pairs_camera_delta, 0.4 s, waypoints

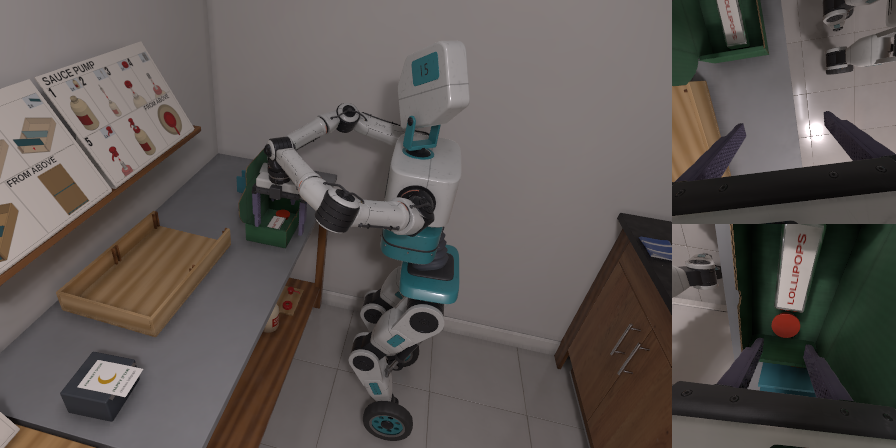R -201 -96 1684, 0 57 82, -97 -19 13, 67. L -174 6 1354, -8 82 57, 97 19 -14, 128. Base. Camera 972, 8 -82 -56

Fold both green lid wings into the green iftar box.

R: position x=+21 y=-88 z=-24 rotation rx=-6.4 ry=-1.1 rz=+0.5 grip=-37 | L: position x=+0 y=-24 z=+15 grip=-40 | base forward=+0 left=+0 turn_left=+0.0
